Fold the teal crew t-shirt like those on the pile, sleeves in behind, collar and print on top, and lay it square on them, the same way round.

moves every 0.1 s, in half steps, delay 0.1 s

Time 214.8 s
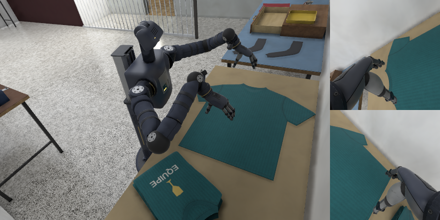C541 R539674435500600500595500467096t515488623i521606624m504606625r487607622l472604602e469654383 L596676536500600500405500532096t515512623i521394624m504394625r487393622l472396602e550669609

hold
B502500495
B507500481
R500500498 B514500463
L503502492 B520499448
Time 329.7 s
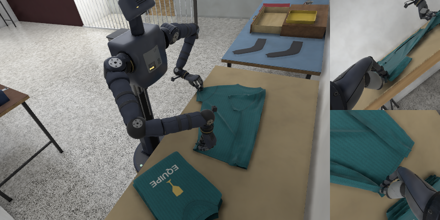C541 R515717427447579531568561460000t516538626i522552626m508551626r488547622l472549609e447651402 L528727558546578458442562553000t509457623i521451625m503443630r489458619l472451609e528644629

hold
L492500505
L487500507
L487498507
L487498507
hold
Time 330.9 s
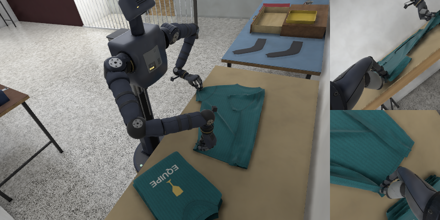C541 R515718427447579531568562460000t516538626i522552626m508551626r488547622l472549609e447651402 L527727559546578458443562553000t509457623i521451625m503442630r489458619l472451609e527645629

L485500507
L485498507
hold
hold
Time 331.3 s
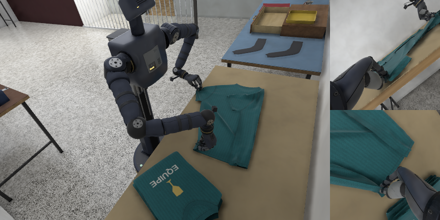C541 R515718427447579531568562460000t516538626i522552626m508551626r488547622l472549609e447651402 L527727559546578458443562553000t509457623i521451625m503442631r489458619l472451609e527645629

hold
L485498507
L481498509
L481498509
L481498509
hold
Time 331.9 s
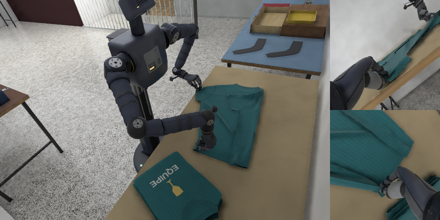C541 R516718427447579531568562460000t516538626i522552626m508551626r488547622l472549609e447651402 L526727560546578458443562553000t509457623i521451625m503441631r489458619l472451609e527645630

hold
L483498507
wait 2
L481498509
L479498510e502502498
L477498510
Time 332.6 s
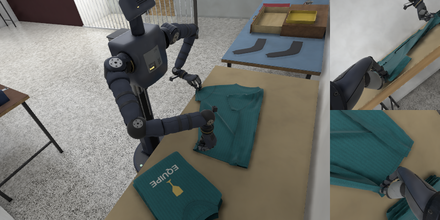C541 R516718427447579531568562460000t516538626i522552626m508551626r488547622l472549609e447651402 L526727560547578458443563553000t509457623i521451625m503441631r489458619l472451609e527645630

L479496508
hold
L481498509
Lt513465478
hold
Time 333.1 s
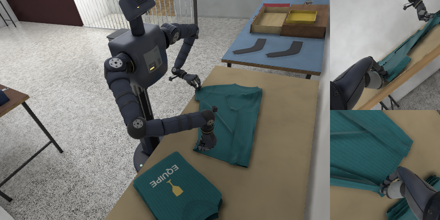C541 R516718427447579531568562460000t516538626i522552626m508551626r488547622l472549609e447651402 L525727561547578458443562553000t507454621i521451625m502439631r489458619l472451609e527646629

hold
Lm503528485
hold
L481496509
L477496510
L477498510
L477498510
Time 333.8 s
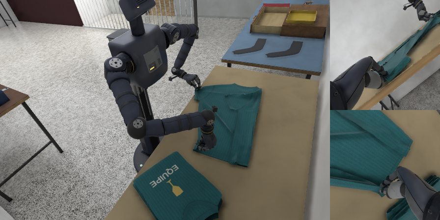C541 R516718427447579531568562460000t516538626i522552626m508551626r488547622l472549609e446651402 L524727561547578458443563553000t506452621i521452625m503438632r489458619l472451609e527646629

hold
hold
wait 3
L477496508
L475496510
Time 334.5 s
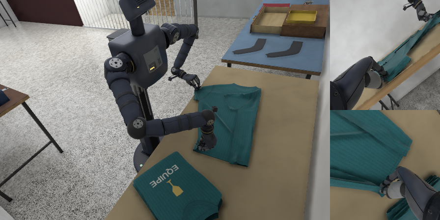C541 R516718427447579531568562460000t516538626i522552626m508551626r488547622l472549609e446651402 L524727561547578458443563553000t506451621i521452625m503438632r489458619l472451609e527646629

L475496510
L477496510
L477498510
hold
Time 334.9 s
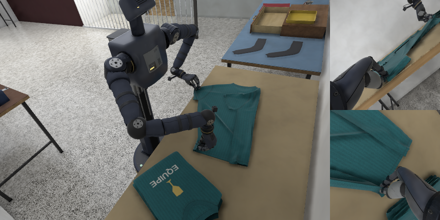C541 R516718427447579531568562460000t516538626i522552626m508551626r488547622l472549609e447651402 L522727562547578458443563553000t506451621i521452625m503438632r489458619l472451609e526646630

hold
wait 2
L479496508
L477496510
L475496512
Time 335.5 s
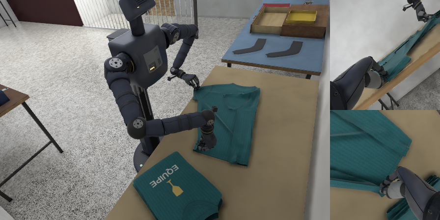C541 R516718427447579531568562460000t516538626i522552626m508551626r488547622l472549609e447651402 L522727562547578458443563553000t506451621i521452625m503438632r489458619l472451609e526646630

L475496512
hold
hold
hold
R492498503498500498500 L477496510
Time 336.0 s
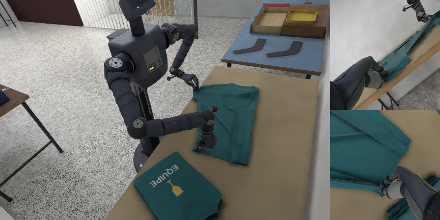C541 R516718427447579531568562460000t516538626i522552626m508551626r488547622l472549609e446651402 L521727563547578458443563553000t506451621i521452625m503438632r489458619l472451609e526646630

R488498505498500496500 L475496512
R485498507496500494500 L473498514
R488496505496500494500 L473498514
hold
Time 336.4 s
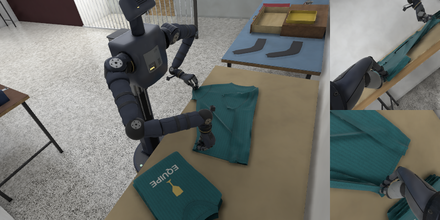C541 R514718428449581529570559459000t516538626i522552626m508551626r488547622l472549609e444651401 L520727563547578458443563553000t506451621i521452625m503438632r489458619l472451609e525647630

hold
R496498502
hold
hold
hold
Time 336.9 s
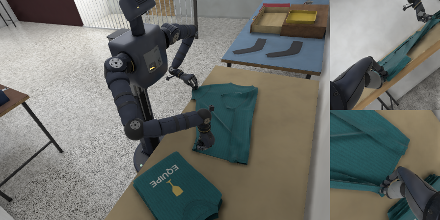C541 R514718428450581529570558459000t516538626i522552626m508551626r488547622l472549609e444651401 L519727564547578458443563553000t506451621i521452625m503438632r489458619l472451609e525647630

R494496502
hold
R494496502
hold
hold
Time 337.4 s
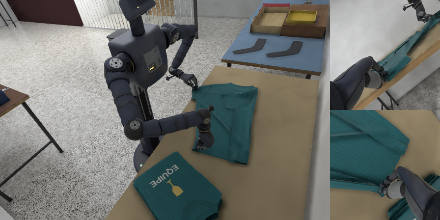C541 R513718428450581529570558459000t516538626i522552626m508551626r488547622l472549609e443651401 L519727564547578458443563553000t506451621i521452625m503438632r489458619l472451609e525647630

R492496503498500496500 L479496510
R488498505 L475496512
R485498507496500494500 L473496514
R487498507496500494500 L473498514
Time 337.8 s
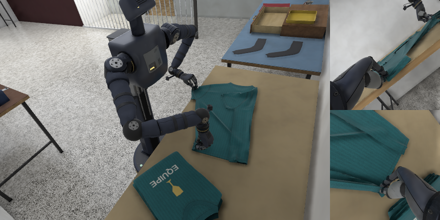C541 R512718428451582528571557458000t516538626i522552626m508551626r488547622l472549609e442651400 L518727564547578458443563553000t506451621i521452625m503438632r489458619l472451609e525647630

hold
hold
hold
L481496509
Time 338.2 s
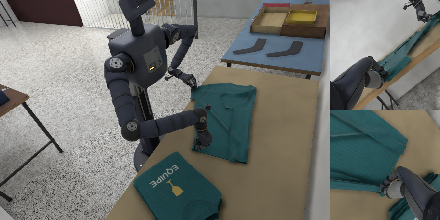C541 R512718429453584527572554458000t516538626i522552626m508551626r488547622l472549609e440651400 L517727565547578458443563553000t506451621i521452625m503438632r489458619l472451609e524647630

hold
R492498503498500498500 L479496510
R490498505498500496500 L477496512
R487498507496500494500 L473498514
R488498505496500494500 L473498514
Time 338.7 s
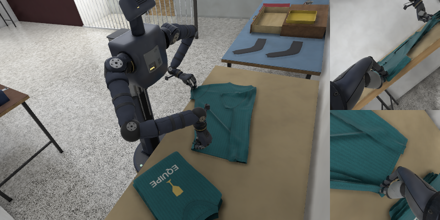C541 R511718429454585527573553458000t516538626i522552626m508551626r488547622l472549609e439652399 L517727565547578458443563553000t506451621i521452625m503438632r489458619l472451609e524647630

R490498505
hold
L481496509
hold
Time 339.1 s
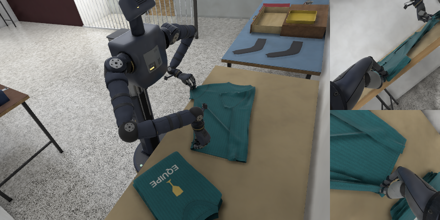C541 R510718430456586526574551457000t516538626i522552626m508551626r488547622l472549609e437652399 L516727566547578458443563553000t506451621i521452625m503438632r489458619l472451609e524648630

hold
R492496503498500498500 L479496510
R490496505496500496500 L477498512
R488498505496500494500 L475498514
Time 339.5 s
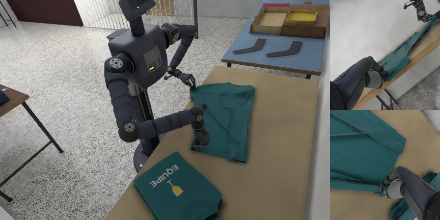C541 R510718430456586525575551457000t516538626i522552626m508551626r488547622l472549609e437652399 L515727566547578458443563553000t506451621i521452625m503438632r489458619l472451609e524648630

R487498507498500494500 L473496514
R490498505498500496500
hold
hold
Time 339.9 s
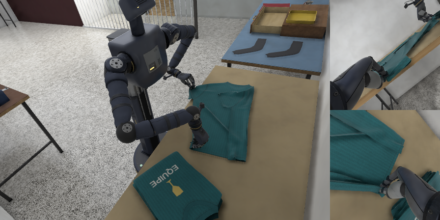C541 R508718431459588524576547456000t516538626i522552626m508551626r488547622l472549609e435652398 L514727567547578458443563553000t506451621i521452625m503438632r489458619l472451609e523648630

R492500503498500498500 L479498510
R488500505496500496500 L475498514
R487498507496500494500 L473496514
R487496507498500494500 L473496514
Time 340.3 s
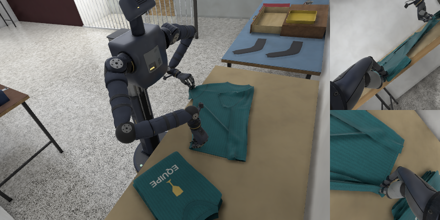C541 R508719431460589523577546455000t516538626i522552626m508551626r488547622l472549609e434652398 L514727567547578458443563553000t506451621i521452625m503438632r489458619l472451609e523648631

L477496512
hold
hold
hold
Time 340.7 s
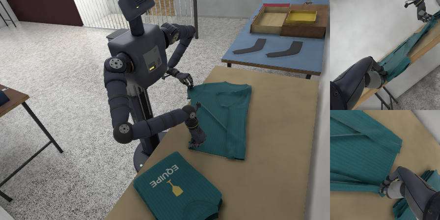C541 R506718432463590522578543455000t516538626i522552626m508551626r488547622l472549609e432652398 L511727568546578458442562553000t506451620i521452625m504439631r489458619l472451609e522649631

hold
hold
R498500500
hold
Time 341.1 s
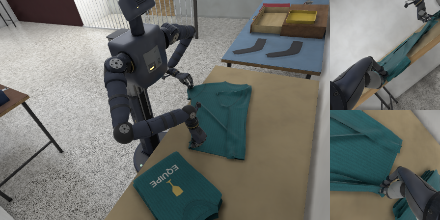C541 R506718432463590522578543455000t516538626i522552626m508551626r488547622l472549609e432652398 L511727568546578458442562553000t506451620i521452625m504439631r489458619l472451609e522649631

hold
hold
R496498504498500498500 L487498507
R492498503496500496500 L485498509
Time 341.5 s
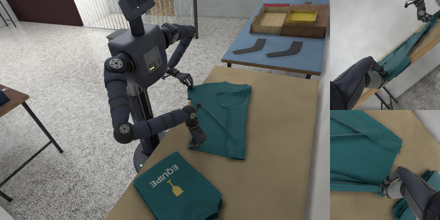C541 R506719432463590522578543455000t516538626i522552626m508551626r488547622l472549609e432652398 L511727568546578458442562553000t506451620i521452625m504439631r489458619l472451609e522649631

R490500503496500496500 L483498509
R490500503498500496500e494494498 L483496509
R494498504 L483496509
hold
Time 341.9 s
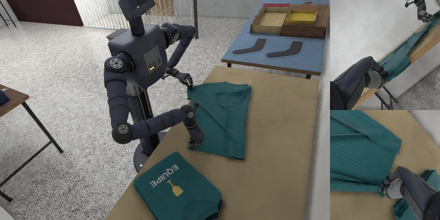C541 R505719433465592520579540454000t516538626i522552626m508551626r488547622l472549609e431652398 L510727569546578458442562553000t506451620i521452625m504439631r489458619l472451609e522649631

hold
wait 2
R494498502498500498500 L483496509
R490498503496500496500 L481496511
R488498505496500496500 L479498510
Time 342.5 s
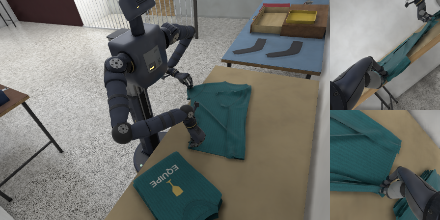C541 R505719433466592520579540454000t516538626i522552626m508551626r488547622l472549609e430652398 L510727569546578458442562553000t506451620i521452625m503439631r489458619l472451609e522649631

R490498505498500496500 L479496510
R492498503 L479496510
hold
R496498502 L483496509
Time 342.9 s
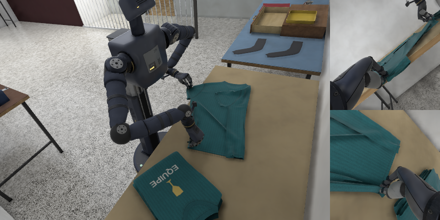C541 R504719434468593519580537453000t516538626i522552626m508551626r488547622l472549609e429652397 L510727569546578458442562553000t506451620i521452625m503438632r489458619l472451609e521649631

hold
hold
hold
R494498504498500496500 L481496511
R490498505 L479496512
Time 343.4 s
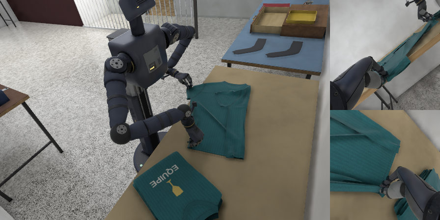C541 R504719434468593519580537453000t516538626i522552626m508551626r488547622l472549609e429652397 L510728569546578458442562553000t506451620i521452625m503438632r489458619l472451609e521649631

R488498505496500496500 L475494512
R490498503496500496500 L475494512
hold
Lt514469480
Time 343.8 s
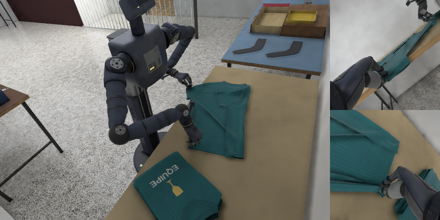C541 R503719434471594517581534453000t516538626i522552626m508551626r488547622l472549609e427652397 L509728570546578458443563553000t506450620i521452625m503437632r489458619l472451609e521650631

hold
hold
hold
hold
R494496504
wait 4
R492498503498500496500 L475494512
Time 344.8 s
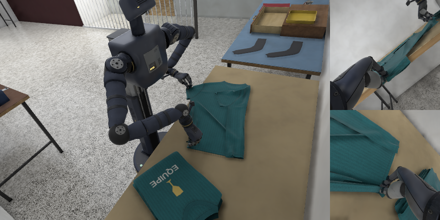C541 R503719435471594517581534453000t516538626i522552626m508551626r488547622l472549609e427652397 L509728570546578458442562553000t506450620i521452625m503437632r489458619l472451609e521650631

R490498505 L473494514
R488498505498500496500 L473494516
R488496505496500496500 L471494516
hold
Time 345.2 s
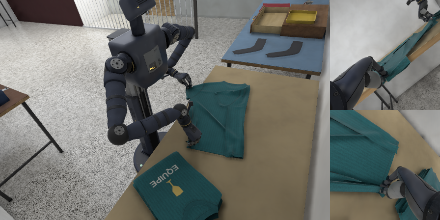C541 R502719435473595516582531452000t516538626i522552626m508551626r488547622l472549609e425653397 L508728570547578458443563553000t506449620i521452625m503436632r489458619l472451609e520650631

R492498503 L473494514502500502500
R494498504500500498500
R494496502
hold
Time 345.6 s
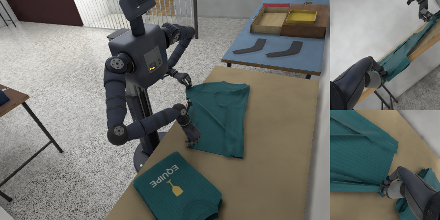C541 R502719435474595515582530452000t516538626i522552626m508551626r488547622l472549609e425653397 L508728570547578458443563553000t506449620i521452625m503436632r489458619l472451609e520650631

R494496502
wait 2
L475496512
L475500512
L477504510
L479510510
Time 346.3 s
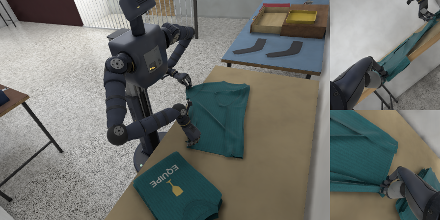C541 R502719435474595515582530452000t516538626i522552626m508551626r488547622l472549609e425653397 L508728570547578458443563553000t506449620i521452625m503436632r489458619l472451609e520650631

L481512509
L483514509
L485516509
L485518507
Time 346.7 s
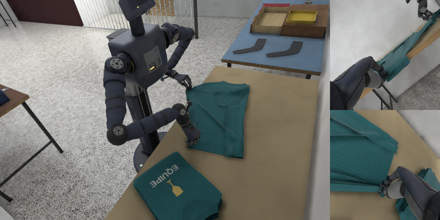C541 R501719435474595515582530452000t516538626i522552626m508551626r488547622l472549609e425653397 L508731570547578458443563552000t506449620i521452625m503436632r489458619l472451609e519652631

L485520507
L487522507
L502518502
L506516498
